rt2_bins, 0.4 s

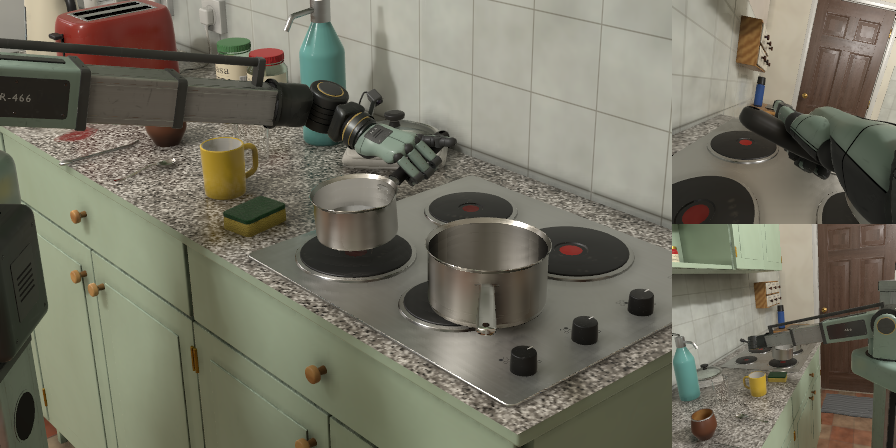R 311 -746 972, -8 -61 -79, -75 -48 45, 0, tips 64 97 78, 22 52 85, 5 45 79, -12 45 76. Camera -1401 -820 1672, 90 12 -41, 12 -99 -4

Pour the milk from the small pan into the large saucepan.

0 120 133 170 123 132 168 254 128 128 128 128 128 128 128 127 127 128 127 127
